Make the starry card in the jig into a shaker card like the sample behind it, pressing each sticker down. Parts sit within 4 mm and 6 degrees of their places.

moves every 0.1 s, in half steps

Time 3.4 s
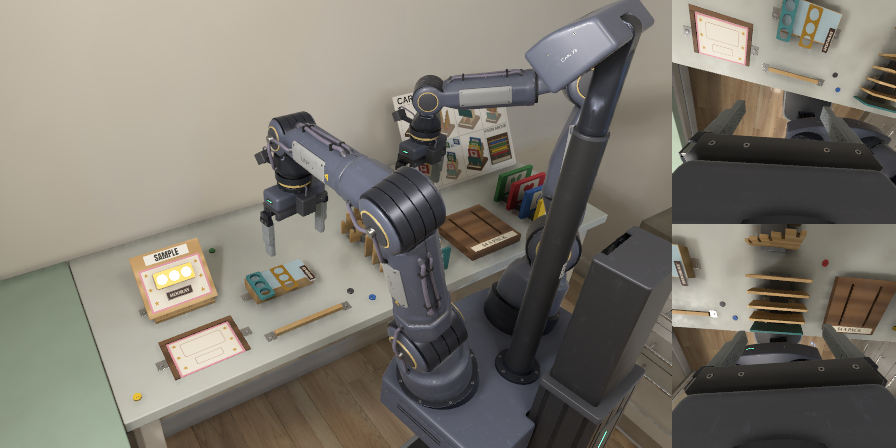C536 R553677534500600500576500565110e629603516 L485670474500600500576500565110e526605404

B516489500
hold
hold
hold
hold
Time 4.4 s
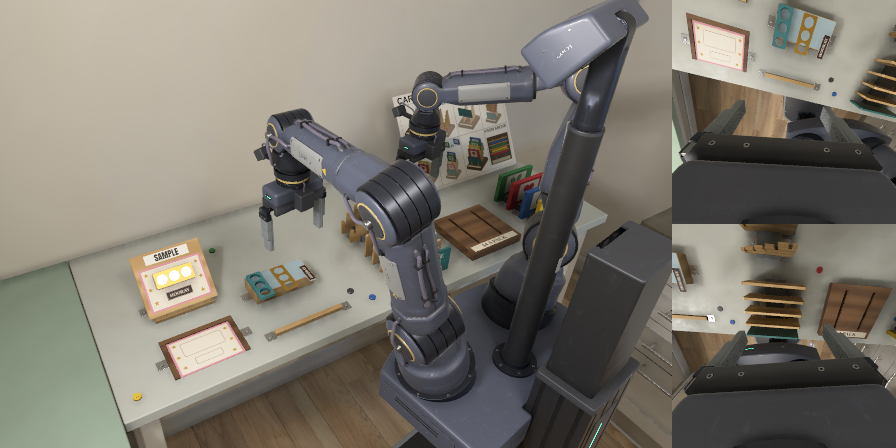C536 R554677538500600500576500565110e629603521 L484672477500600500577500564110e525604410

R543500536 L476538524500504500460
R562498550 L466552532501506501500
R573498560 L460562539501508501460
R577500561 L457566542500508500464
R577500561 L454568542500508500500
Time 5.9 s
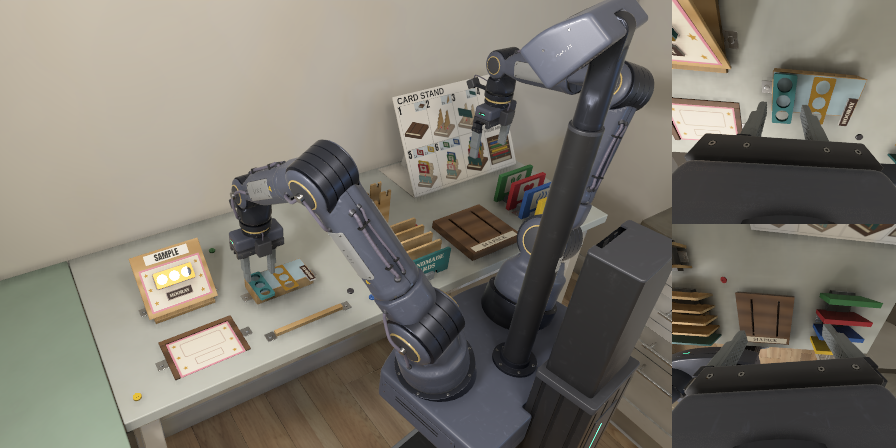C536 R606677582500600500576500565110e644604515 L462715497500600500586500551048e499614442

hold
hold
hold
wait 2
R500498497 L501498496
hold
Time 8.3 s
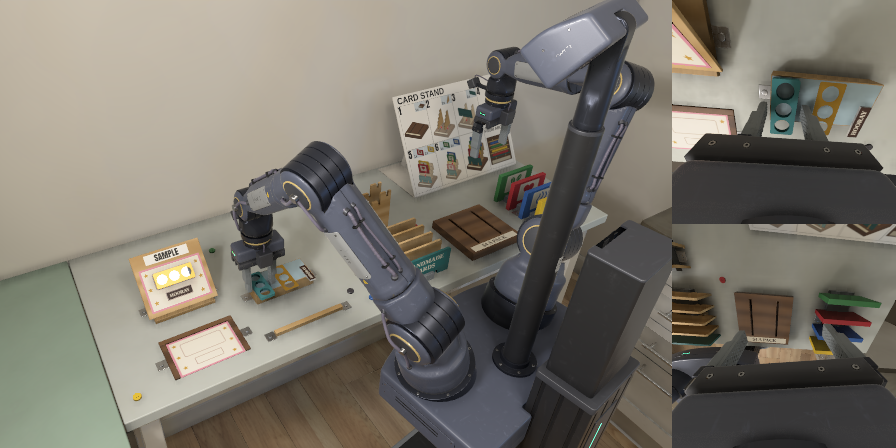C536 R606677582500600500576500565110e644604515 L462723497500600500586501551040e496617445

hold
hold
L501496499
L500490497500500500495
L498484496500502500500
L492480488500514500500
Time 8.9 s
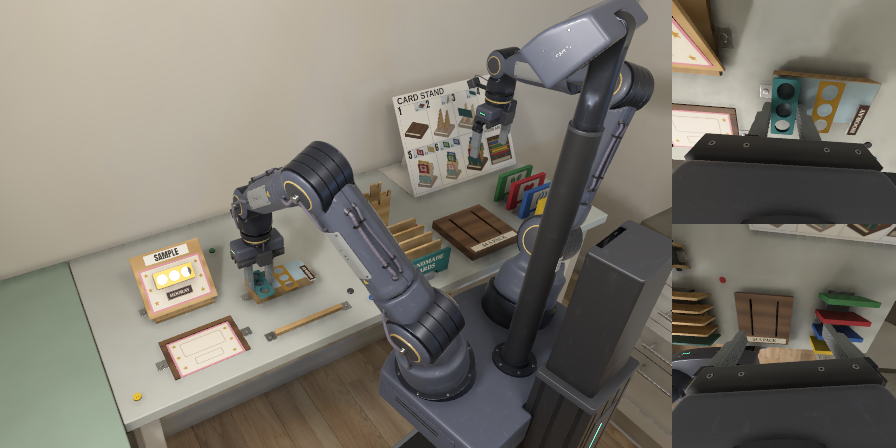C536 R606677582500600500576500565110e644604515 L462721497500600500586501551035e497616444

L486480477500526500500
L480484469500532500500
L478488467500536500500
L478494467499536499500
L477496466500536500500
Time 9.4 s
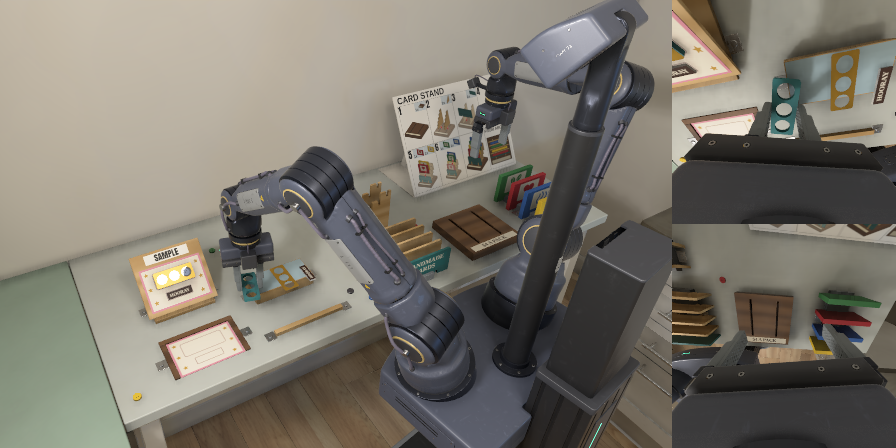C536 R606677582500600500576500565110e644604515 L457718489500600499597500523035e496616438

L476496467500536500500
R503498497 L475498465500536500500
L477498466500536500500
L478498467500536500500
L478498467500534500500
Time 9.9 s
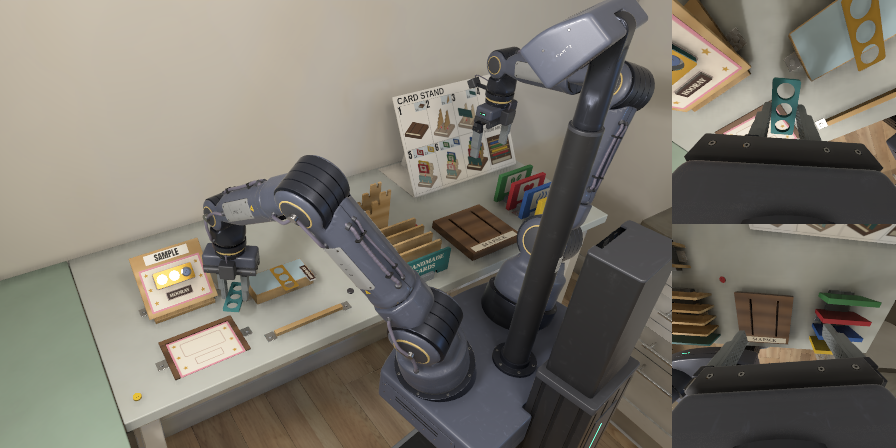C536 R606677582500600500576500565110e644604515 L450717480500600499599500488035e495616432

L478498467500536500500
L478498467500536500500
L477500466500536500500
L477500466500536500500
L477500466500536500500
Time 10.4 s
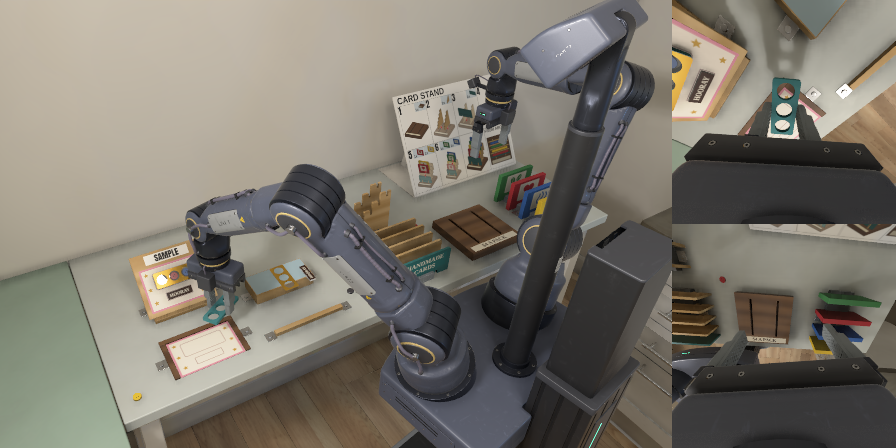C536 R606677582500600500576500565110e644604515 L443717471500600499589500455035e493617427

L477502466501536501500
L478504467501536501500
L478506467500536500500
L479510470500536500500
L482518473500536500500
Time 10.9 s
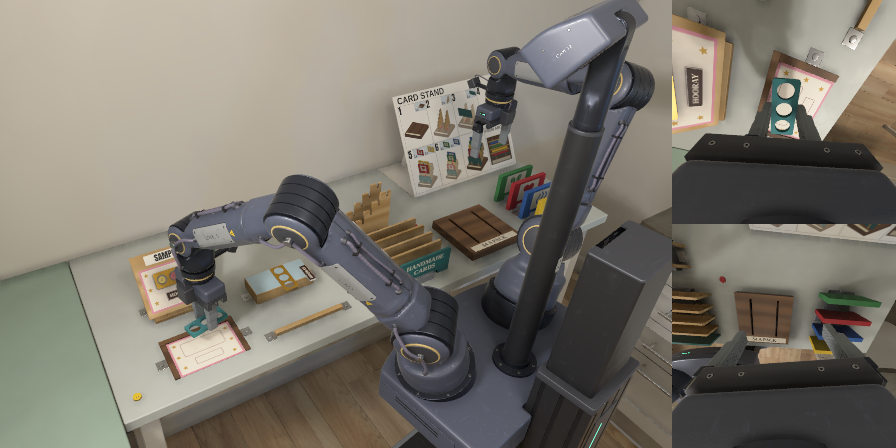C536 R606677582500600500576500565110e644604515 L437719463500600500569500427035e491620423

L486524480499534501500
L494524489499526501500
L501518496500518500500
L501508499500510500500
hold
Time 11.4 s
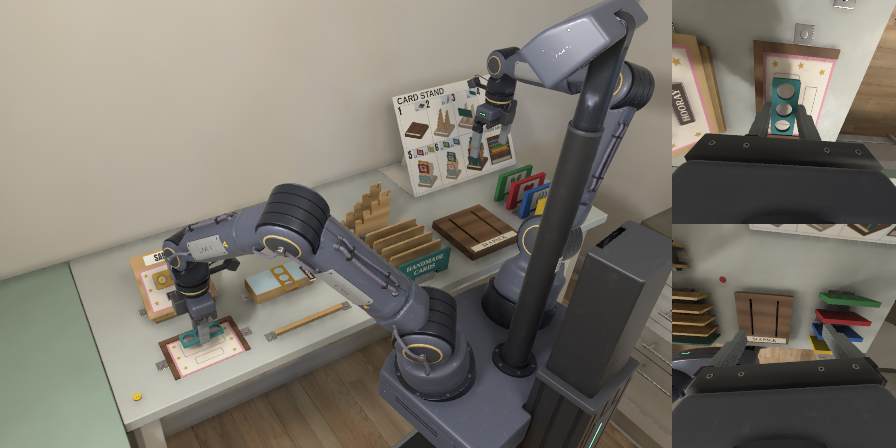C536 R606677582500600500576500565110e644604515 L435725460500600499552499414035e488622422

hold
L503498500
L503500500
L503508500503500500500
L504516498
L503520497
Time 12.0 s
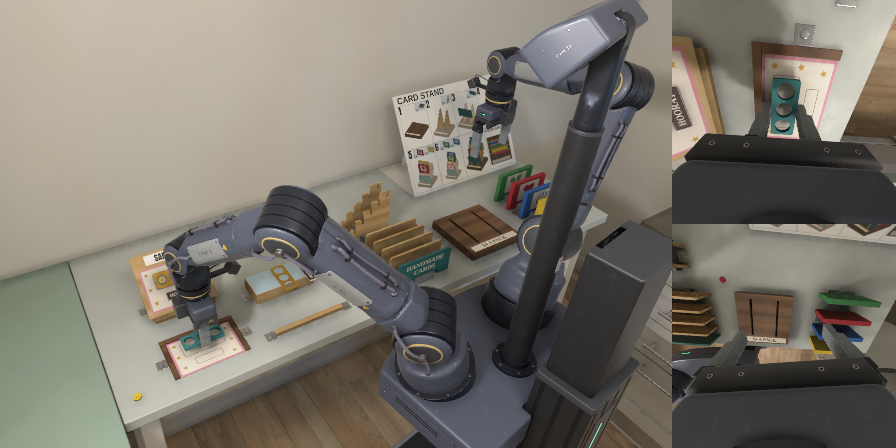C536 R606677582500600500576500565110e644604515 L435727460500600500551500414035e488623422

L501520499
L501516499
L501508499500498500510
L501502499500500500508
hold
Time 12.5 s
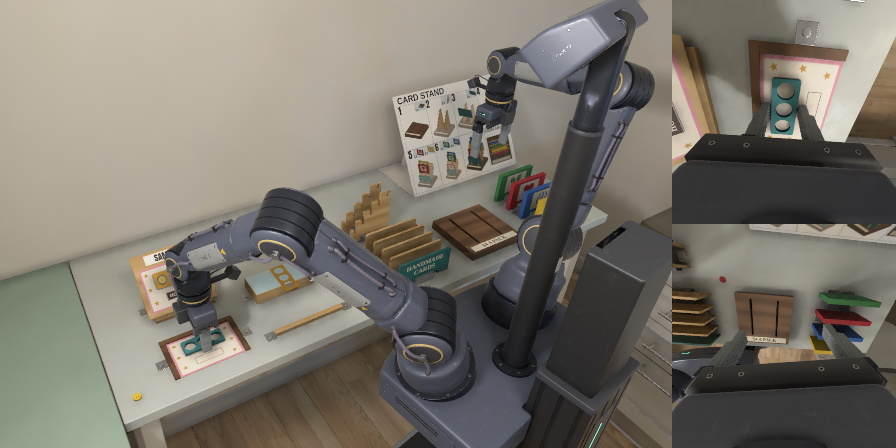C536 R606677582500600500576500565110e644604515 L435730460500600500551500414045e486624423

L501500499500500500500
hold
hold
hold
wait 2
L503486500
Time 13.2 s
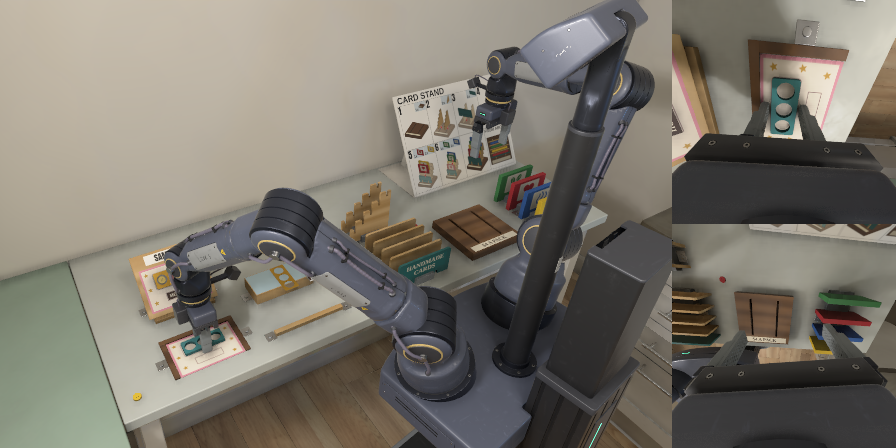C536 R606677582500600500576500565110e644604515 L435730460500600500552500414043e486625423

L503476500
L503480500
L503488500
hold
hold
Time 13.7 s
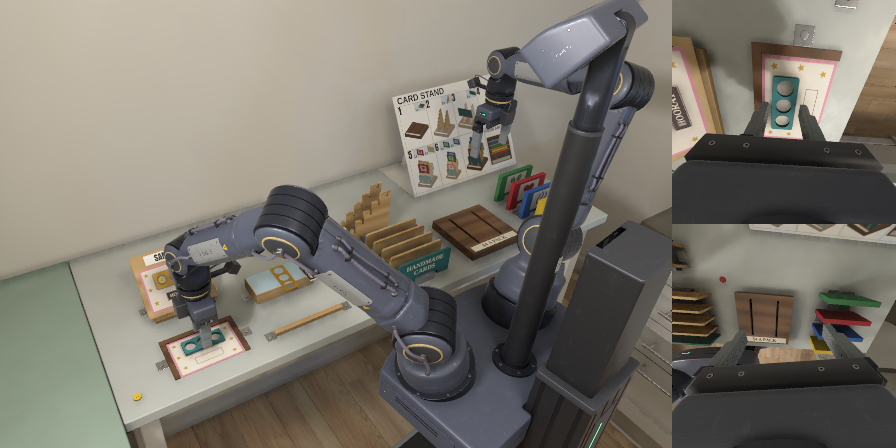C536 R606677582500600500576500565110e644604515 L435727460500600500552500414043e488623422

L500500500500500500479
hold
L501498499
hold
hold
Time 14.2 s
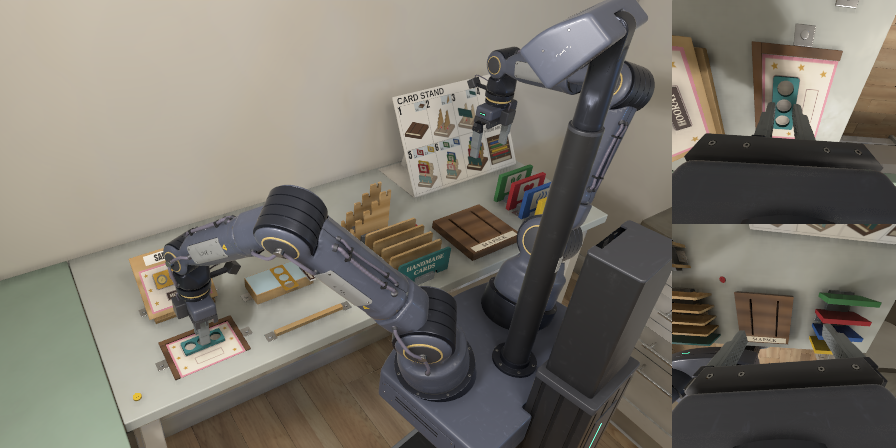C536 R606677582500600500576500565110e644604515 L435727460500600500552500414022e488623422

hold
L501500499
L501506499
L501512499
L501512499
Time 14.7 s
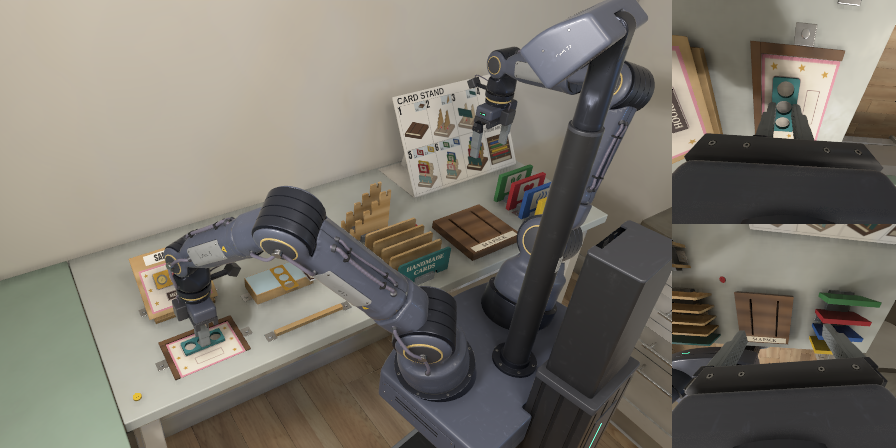C536 R606677582500600500576500565110e644604515 L435728460500600500552500414022e487624423

L503510500
L503508500
L503510500
hold
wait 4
L503498500
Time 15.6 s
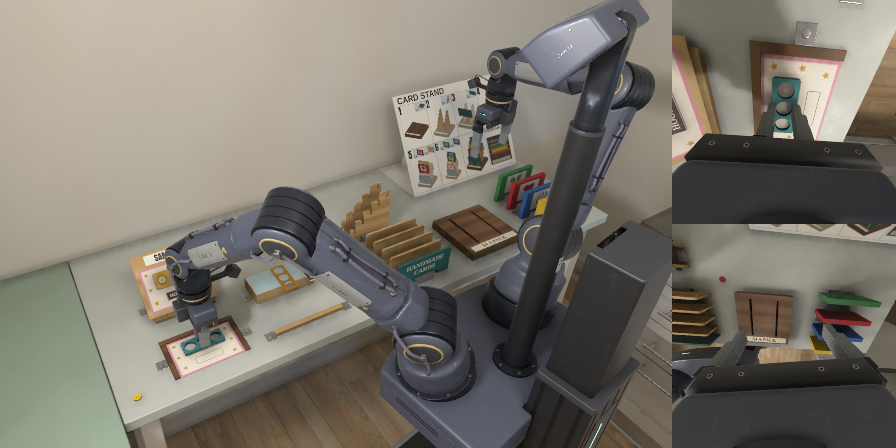C536 R606677582500600500576500565110e644604515 L435729460500600500552500414022e486624423

L501488499
L500474497500498500500
L495466490500494500509
L480468469500484500500
L462474444500474500500
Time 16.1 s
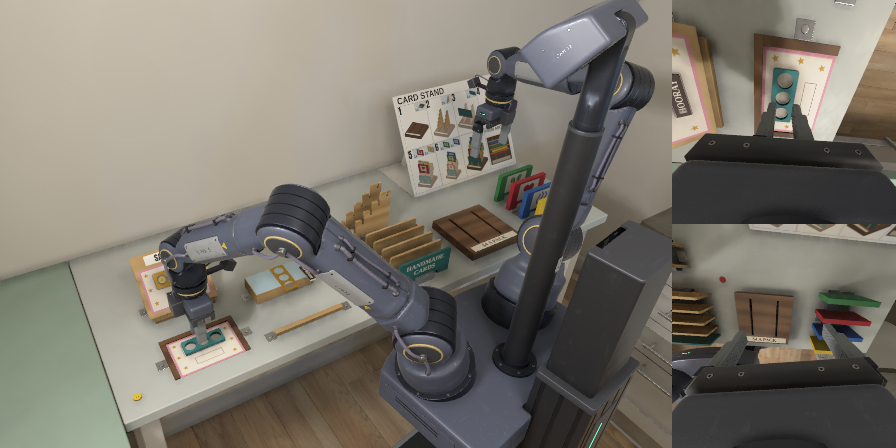C536 R606677582500600500576500565110e644604515 L433723457500600500557500418022e489622421

L451484429500468500500
L448494424500464500500
L446498419500462500500
L445500418500464500500
L446500422500466500500
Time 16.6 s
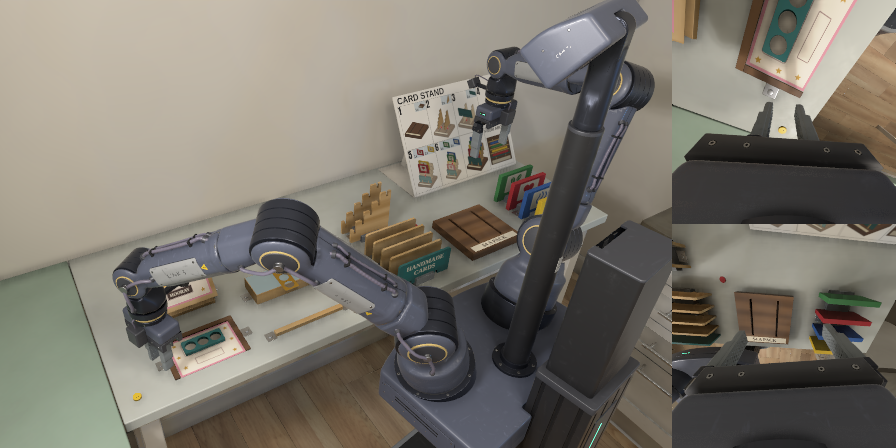C536 R606677582500600500576500565110e644604515 L418721436501600500581500441031e485626417

L452504430499468501500
L466508451499474501500
L482510473500484500500
L492504488
L500500494
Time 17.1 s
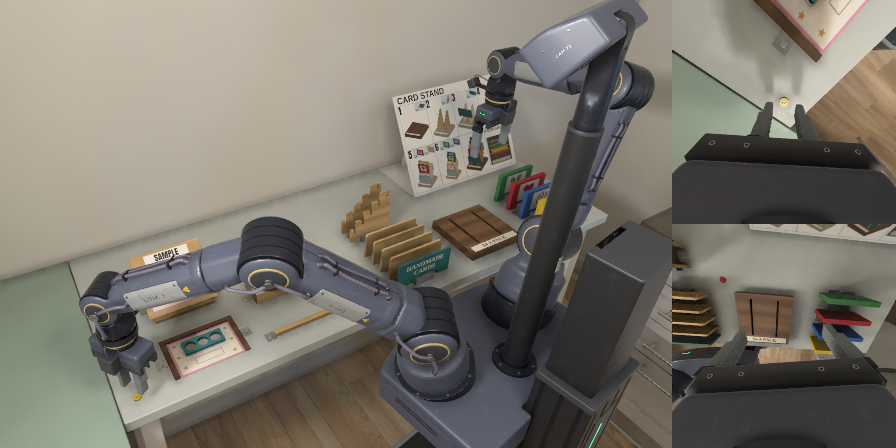C536 R606677582500600500576500565110e644604515 L410723425501600500591499458031e480632415

L503498500
hold
hold
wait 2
L501498501
hold
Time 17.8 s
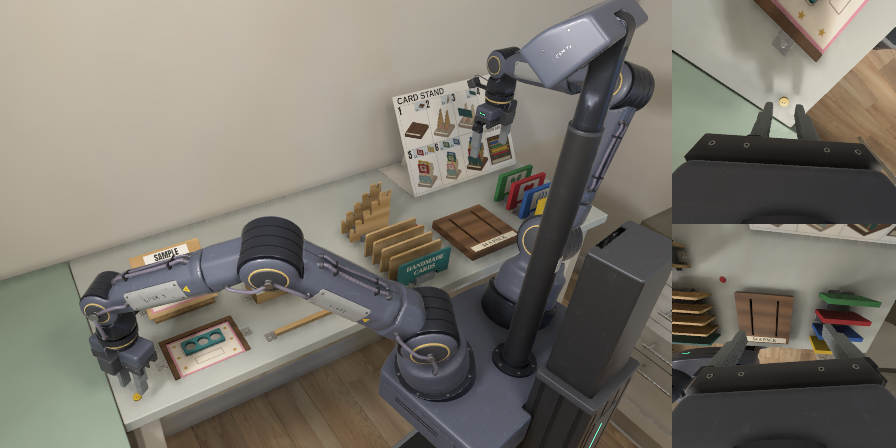C536 R606677582500600500576500565110e644604515 L410723425501600500591499458031e480632415

L503498500
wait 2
L501510499500500503500
L501522499
L503528497
L501526499
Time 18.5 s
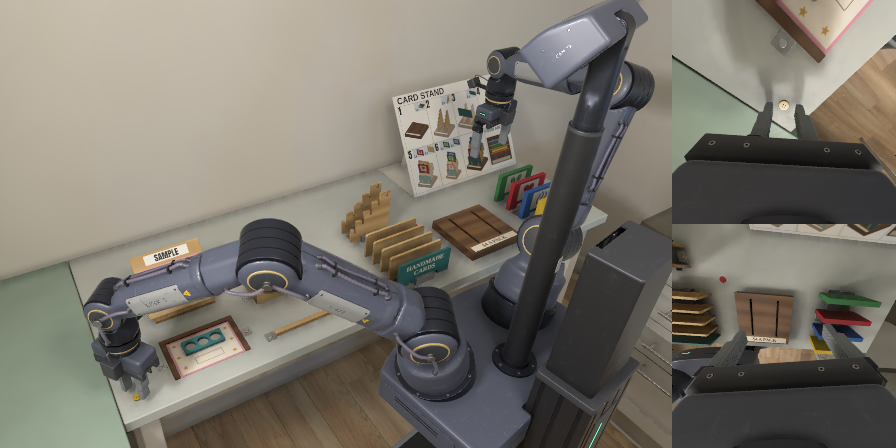C536 R606677582500600500576500565110e644604515 L410727425500600500591500458031e480633415

L501518499
L503510500
L503504500
hold
L501498499500500500482
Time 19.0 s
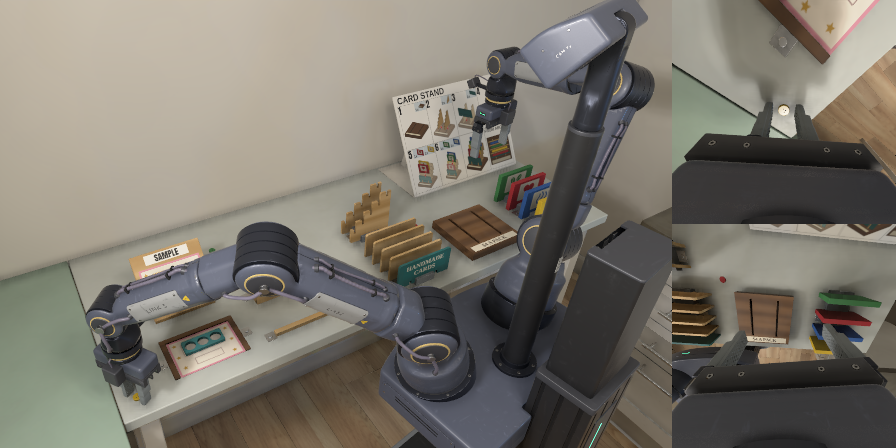C536 R606677582500600500576500565110e644604515 L410731424500600500591500458031e479635415

hold
hold
hold
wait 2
L503496500500500500496
L503484500500498500500
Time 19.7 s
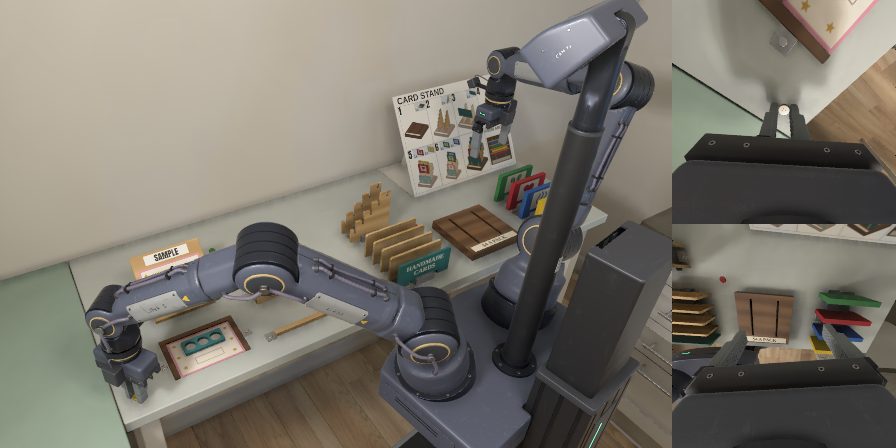C536 R606677582500600500576500565110e644604515 L410731424500600500591500458016e479635415

L504472504500496500500
L512462519501488501500
L525460538500478500500
L539468559500470500500
L546482571500468500500
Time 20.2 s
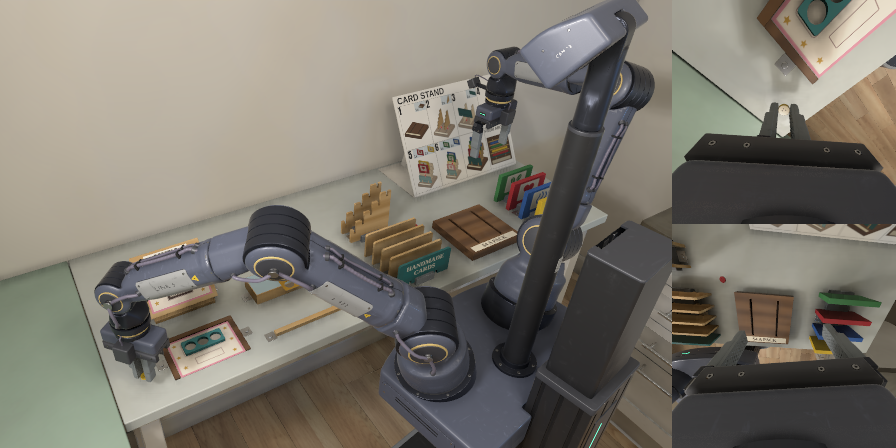C536 R606677582500600500576500565110e644604515 L415722432499600500596501472016e484628418

L549490577500466500500
L548498575500468500500
L547502574500468500500
L543504566500470500500
L529506545500478500500
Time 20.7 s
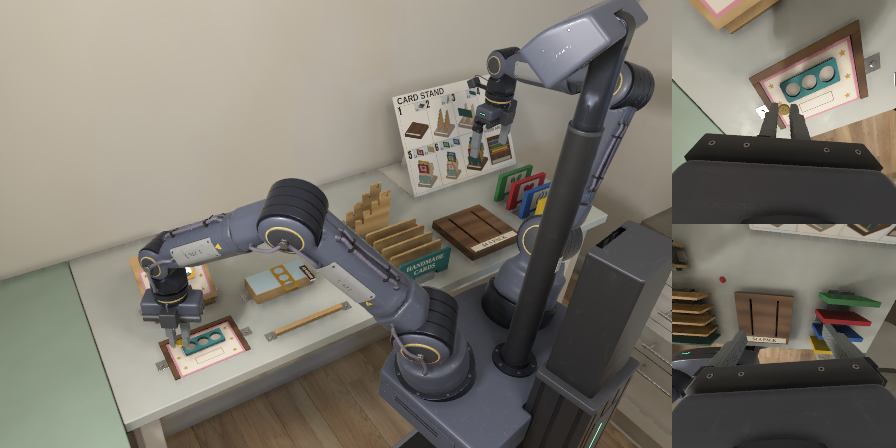C536 R606677582500600500576500565110e644604515 L427722453499600500600501502016e489622426

L517508526501488499500
L508506510501494499500
hold
hold
hold
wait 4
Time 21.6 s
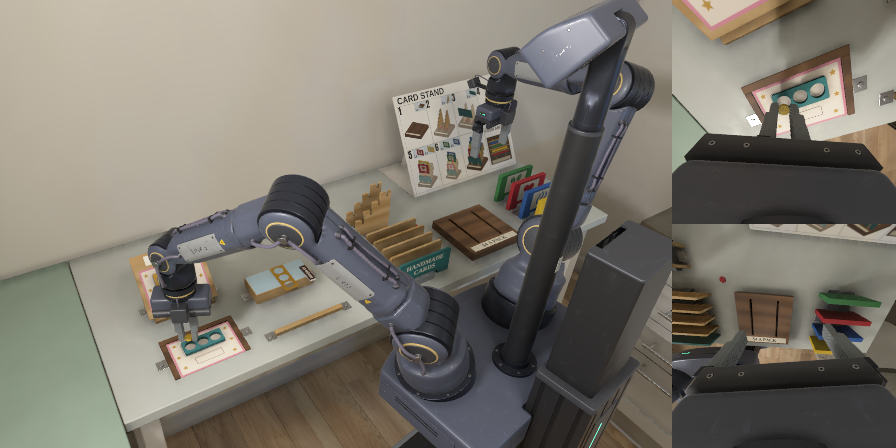C536 R606677582500600500576500565110e644604515 L429723456500600500600500508016e488622428

L501508499
L501516499
L501520499
L501520499
L501516499
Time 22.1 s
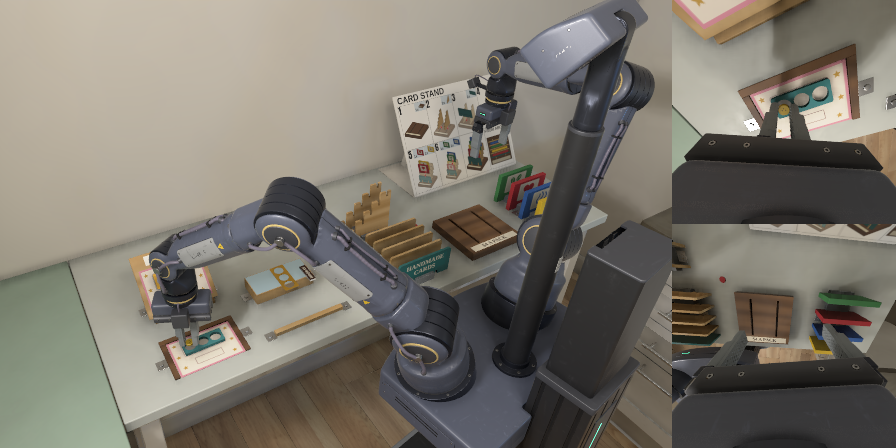C536 R606677582500600500576500565110e644604515 L429728456500600500600500508016e487623428

L501508499500500500510
L501502499500500500508
hold
hold
hold
hold
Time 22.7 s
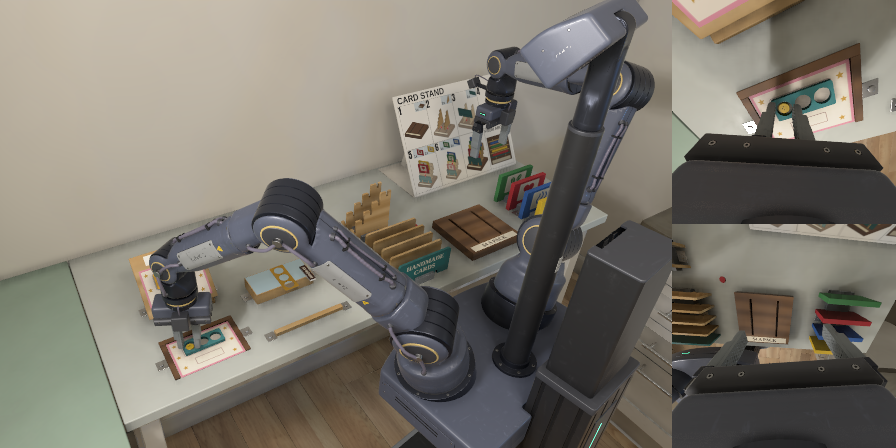C536 R606677582500600500576500565110e644604515 L429729456500600500600500508024e486624428

L504484501
L509466505500498500507
L529452521500494500500
L552448541500490500500
L568450556500488500500
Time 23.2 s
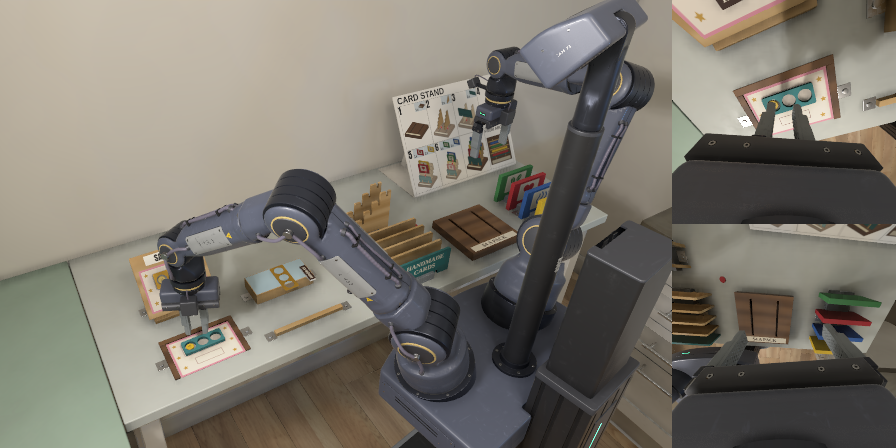C536 R606677582500600500576500565110e644604515 L435720461500600500599500513025e492618428

L576458562500488500500
L578464562500488500500
L580464564501486499500
L578466562501486499500
L579466565500488500500
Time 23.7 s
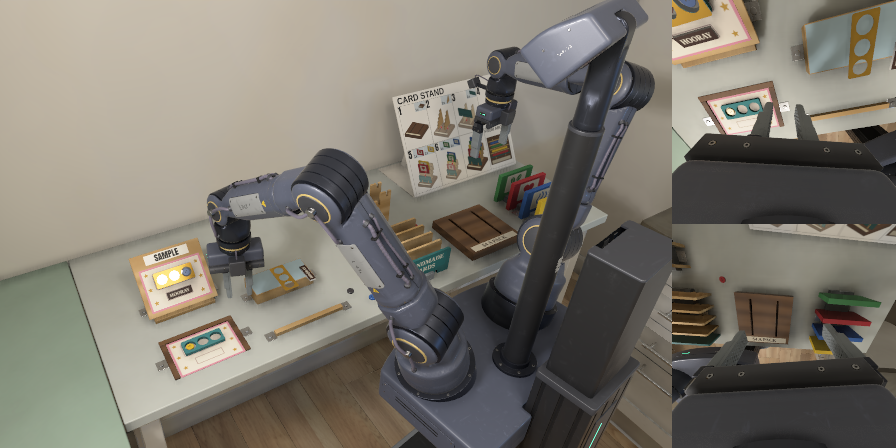C536 R606677582500600500576500565110e644604515 L456710479500600500597500525031e503611430

L580466564500488500500
L580466564501488499500
L577470564501486499500e509496511
L579472565500486500500
L580478564499488499500
